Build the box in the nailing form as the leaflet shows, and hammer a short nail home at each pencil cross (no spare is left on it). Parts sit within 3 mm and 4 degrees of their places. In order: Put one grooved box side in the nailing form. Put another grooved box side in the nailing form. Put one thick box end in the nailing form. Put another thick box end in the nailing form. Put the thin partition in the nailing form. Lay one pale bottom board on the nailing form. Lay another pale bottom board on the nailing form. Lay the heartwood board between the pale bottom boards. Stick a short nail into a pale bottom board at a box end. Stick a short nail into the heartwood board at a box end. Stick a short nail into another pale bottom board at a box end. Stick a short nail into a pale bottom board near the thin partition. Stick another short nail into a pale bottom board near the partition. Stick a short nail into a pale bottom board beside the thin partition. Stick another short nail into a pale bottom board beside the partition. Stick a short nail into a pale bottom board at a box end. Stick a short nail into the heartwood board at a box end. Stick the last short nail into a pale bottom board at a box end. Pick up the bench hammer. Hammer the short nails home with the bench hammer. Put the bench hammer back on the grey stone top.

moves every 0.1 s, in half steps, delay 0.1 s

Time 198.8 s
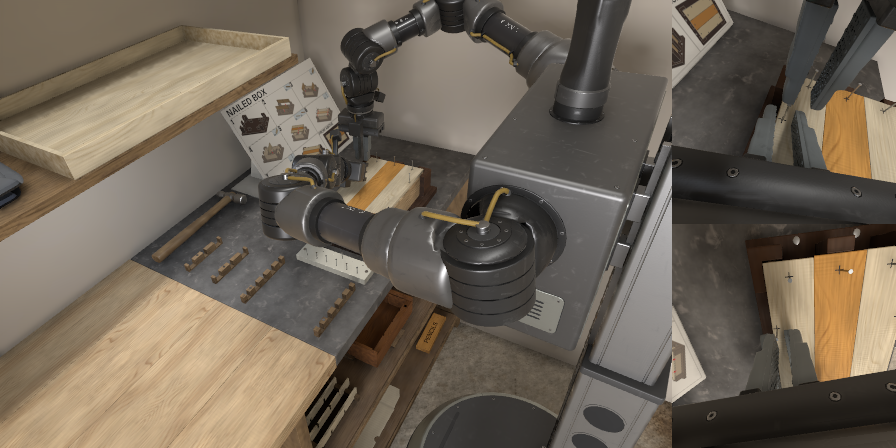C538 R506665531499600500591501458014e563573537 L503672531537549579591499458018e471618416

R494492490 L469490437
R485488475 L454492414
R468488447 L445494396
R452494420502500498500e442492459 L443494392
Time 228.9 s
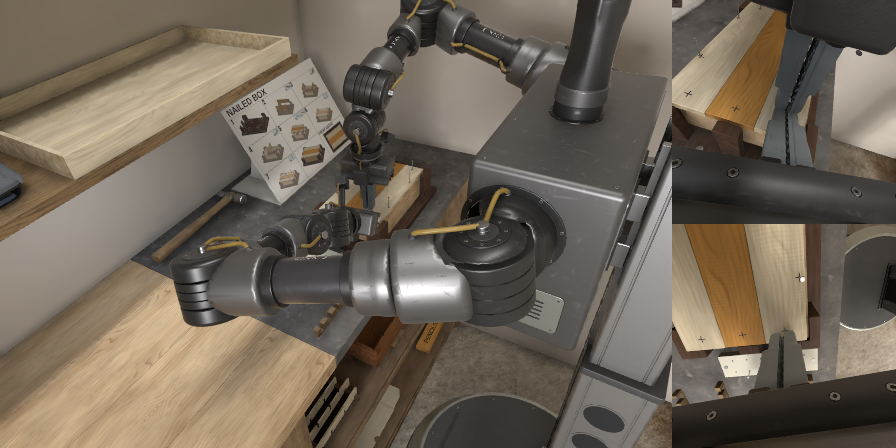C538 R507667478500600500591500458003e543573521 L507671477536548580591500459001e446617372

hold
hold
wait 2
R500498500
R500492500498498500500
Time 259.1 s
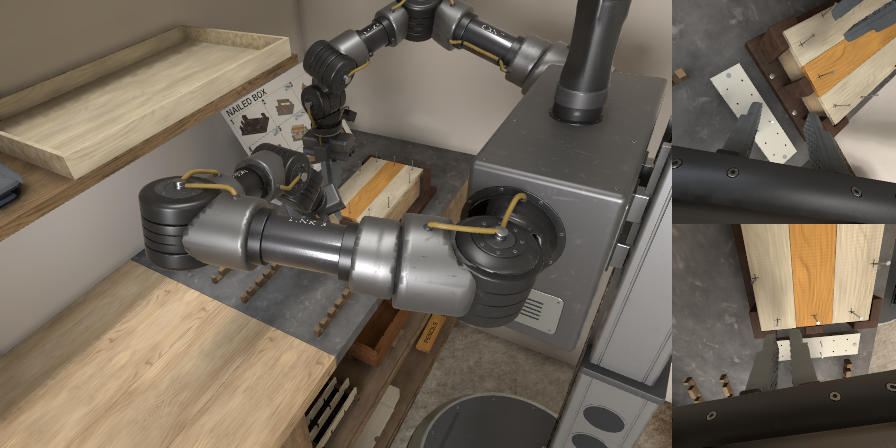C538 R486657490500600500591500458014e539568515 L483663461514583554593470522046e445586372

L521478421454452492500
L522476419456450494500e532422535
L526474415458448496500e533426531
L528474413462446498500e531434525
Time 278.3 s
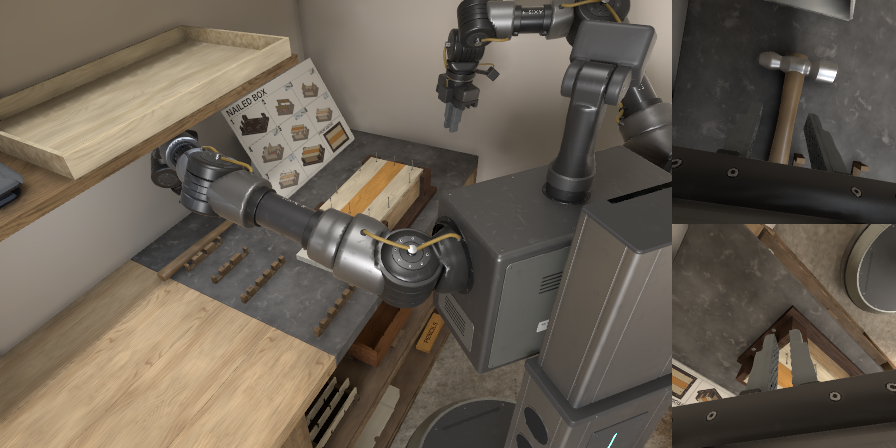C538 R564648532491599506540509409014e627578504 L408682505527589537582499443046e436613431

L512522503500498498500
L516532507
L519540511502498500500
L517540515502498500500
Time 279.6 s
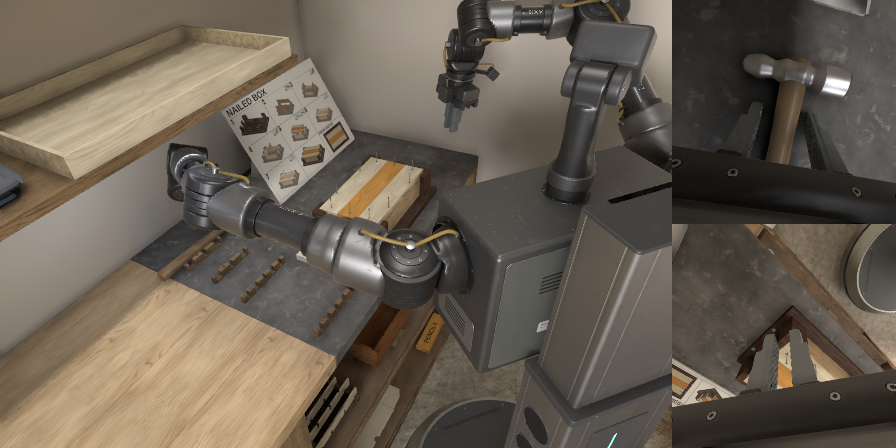C538 R564648532491599506541509409014e627578504 L413694509527588538583499445046e434620431

L500500500500500500460
L500500500500500500460
hold
hold
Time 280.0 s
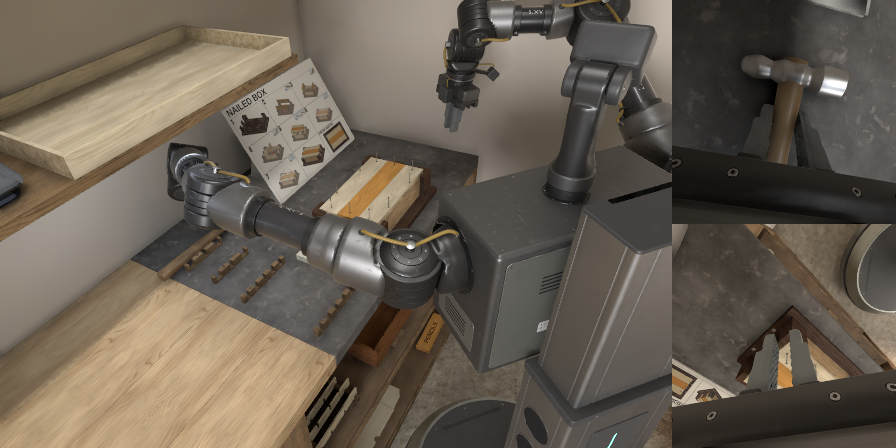C538 R564648532491599506540509409014e627578504 L413694509527588538583499445024e434620431

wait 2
L500484500
L500466500
L502438500502500502500
L506420494504502504500
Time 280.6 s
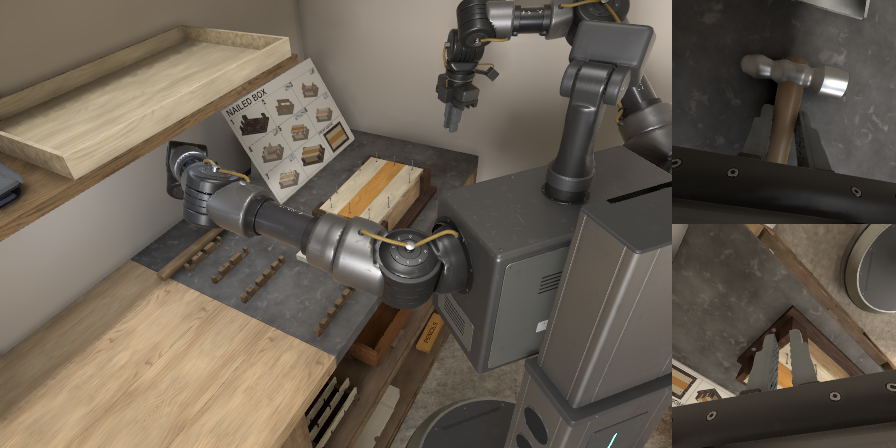C538 R564649532491599506541509409014e627578504 L413693509527588538583499445024e434619431

L513416479510504510500
L520432465519506515500
L526454453525508521500
L530470451529508523500
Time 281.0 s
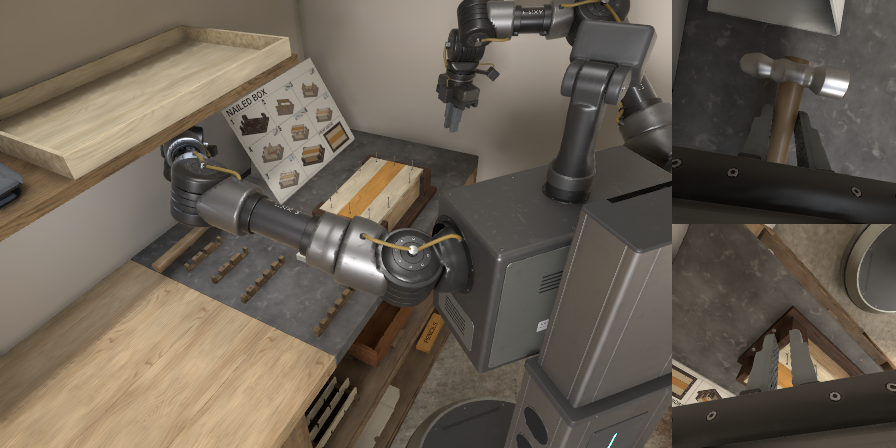C538 R564649532491599506540509409014e627578504 L415679506522588543582507443024e431612420

L534482448529510523500
L536484450529510523500
L536484450529510523500
L534486450527508523500
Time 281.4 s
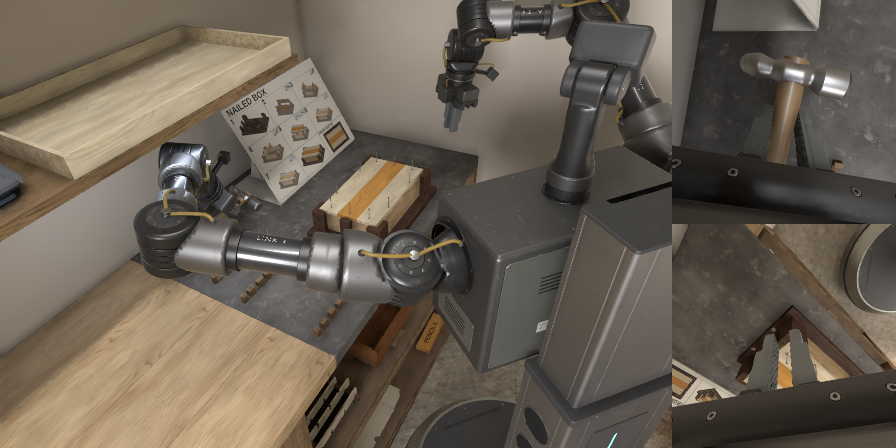C538 R564648532491599506541509409014e627578504 L421674497511581558575532442024e425617395

L528488459523508519500
L521490471517506513500
L511494485510504508500
hold
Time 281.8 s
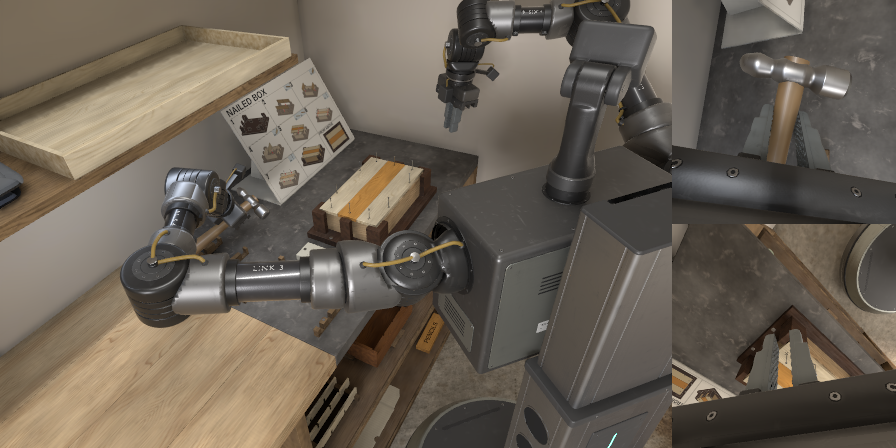C538 R564648532491599506541509409014e627578504 L426673489503572569567550445024e424624379

L502498498
hold
hold
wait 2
L500496498
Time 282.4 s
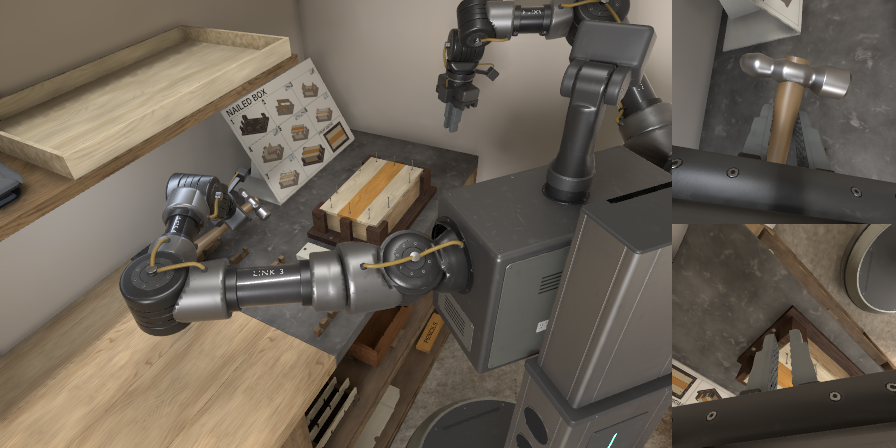C538 R564648532491599506541509409014e627578504 L427673488503571571566552446024e424626377

hold
hold
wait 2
B493500501
B480500503
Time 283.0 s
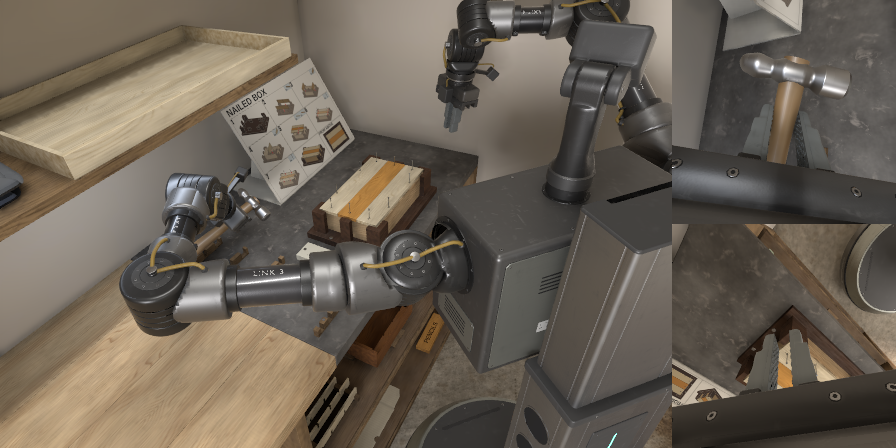C538 R564648532491599506541509409014e627578504 L427673488503571571566552446024e424626377

B465500506
B453500508
B444500509
B437499510
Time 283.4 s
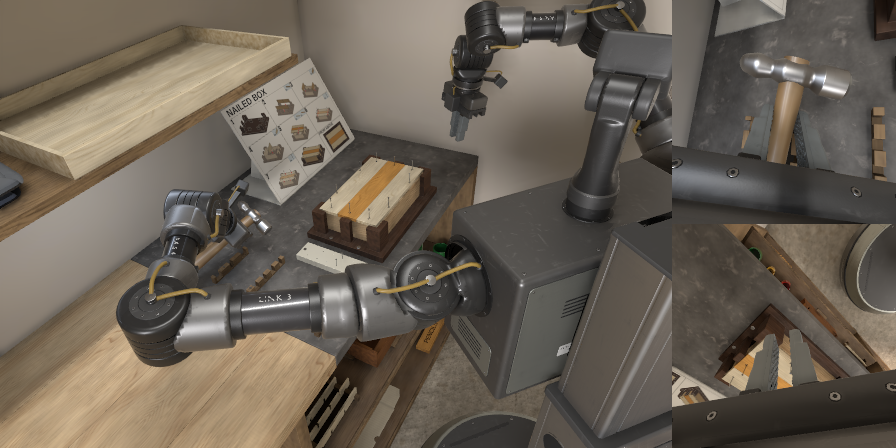C538 R565649520491599506542509410014e629578493 L429673474502571571567552446024e428626363

B436499510
B440499509
B446500507
B455500507
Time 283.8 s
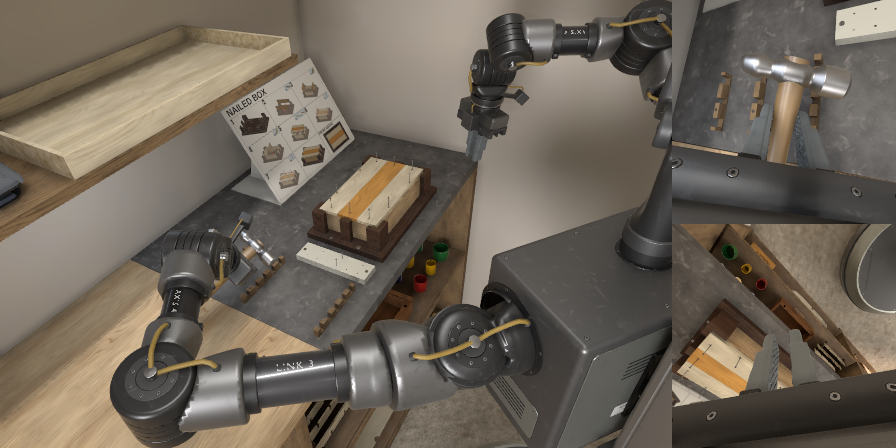C538 R570648491491599506545509411014e634578470 L435672441500570571568552449024e437626334

B468500505
B483500504
hold
hold
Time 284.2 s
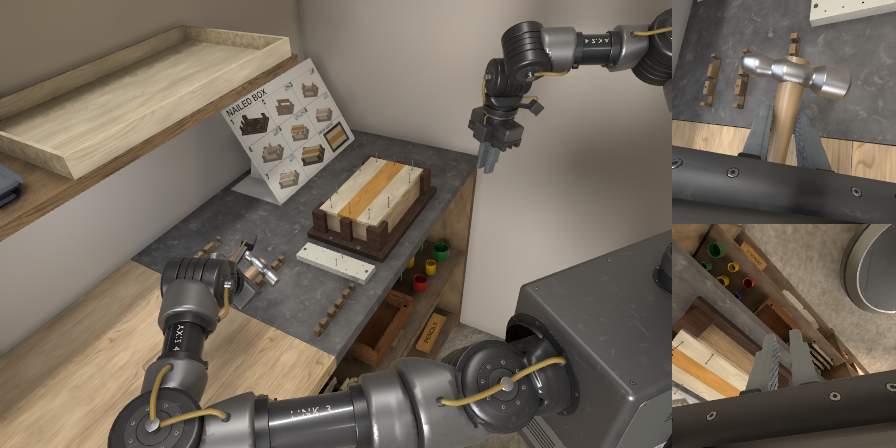C538 R573648480491599506546509412014e638578457 L439672428499570571569552450024e442626318

hold
hold
hold
hold
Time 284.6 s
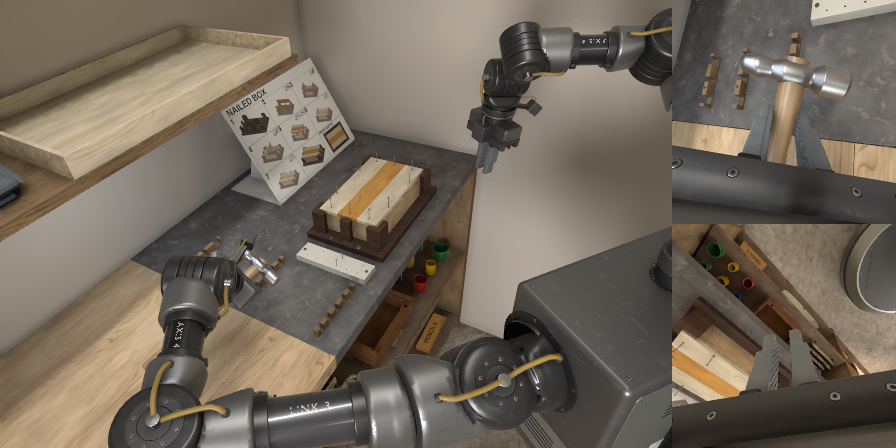C538 R573648481491599505546509412014e638578457 L438672429499571571569552449024e442626318

hold
hold
hold
hold
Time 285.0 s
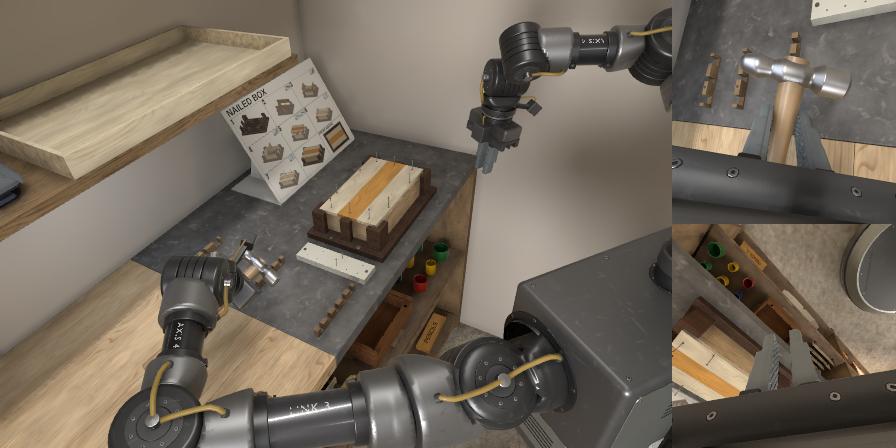C538 R572649481491599505546509412014e638578457 L438673429499571571569552449024e442626318

hold
L502498500
R502502500e502496506 Le500490498
Re502492510 L502498498e500484498
Re503488512 Le500478498
